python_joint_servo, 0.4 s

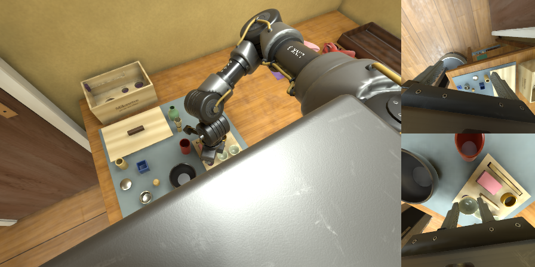R joints 74 25 -117 127 -71 -33 -36, 312 -189 79, 1 0 -100, 73 -69 0, 42. L joints 125 55 -128 128 -71 10 -144, 411 371 318, 0 0 -100, 84 -54 0, 110. Torso joints 862. Base. Head -30 62. Camera 106 -32 739, 41 -23 -88, -50 -87 0
right.servo_j([1.284, 0.435, -2.046, 2.225, -1.235, -0.571, -0.631])
right.gripper.move(0.042)
left.servo_j([2.186, 0.952, -2.240, 2.233, -1.245, 0.181, -2.520])
left.gripper.move(0.110)
torso.move(0.862)
base.move(0.000, 0.000, 0.000)
head.move(-0.522, 1.082)

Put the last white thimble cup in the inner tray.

right.servo_j([1.231, 0.430, -2.063, 2.198, -1.217, -0.619, -0.652])
right.gripper.move(0.032)
left.servo_j([2.186, 0.953, -2.241, 2.233, -1.245, 0.180, -2.521])
